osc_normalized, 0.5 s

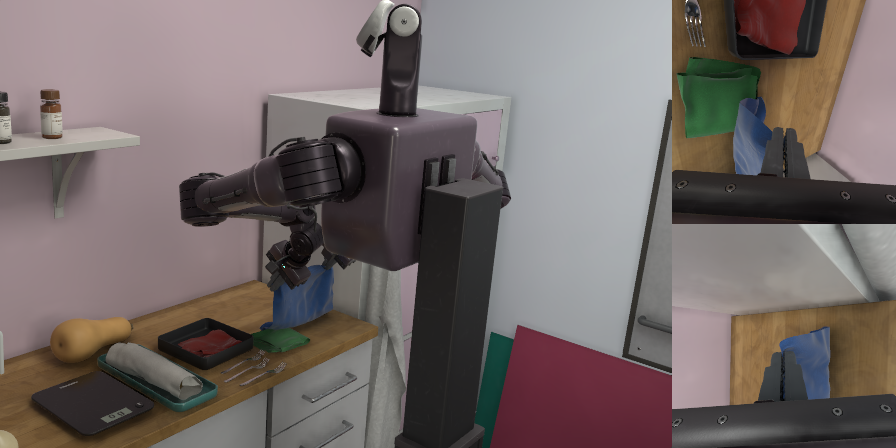R 456 -314 1052, 59 -32 -74, -80 -10 -59, 2. L 466 -113 1039, 62 -13 -77, 78 4 62, 2. Base. Camera -739 1156 1708, 60 -75 -27, -77 -64 6

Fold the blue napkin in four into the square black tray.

[-0.118, 0.003, -0.092, 0.006, 0.118, -0.015, 0.95, -0.120, 0.004, -0.095, -0.007, 0.104, -0.016, 0.95, 0.000, 0.000, 0.000]
